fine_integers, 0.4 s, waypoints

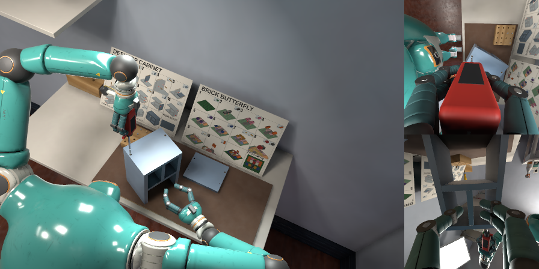R 321 -163 164, 46 89 -1, -89 46 0, 30, tips 0 -24 145, 12 22 146, -12 23 146. L 339 23 444, -3 0 -100, 100 -5 -3, 35, tips 0 26 145, 12 -27 146, -12 -27 146. Base. Camera -190 -337 1284, 58 12 -80, 38 -91 13
32071,-16266,16361,-8575,14057,8488,2959,0,-2403,14508,1151,2249,14646,-1151,2282,14622,33851,2288,44351,-22578,-21529,394,3516,0,2565,14481,1151,-2660,14632,-1152,-2661,14598,0,0,0

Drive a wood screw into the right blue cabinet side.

32075,-16266,16381,-8567,14079,8502,2999,0,-2425,14494,1151,2299,14641,-1152,2319,14632,33820,2255,44054,-22582,-21535,397,2056,0,-769,12963,1151,509,13335,-1151,408,13317,-1,2,0
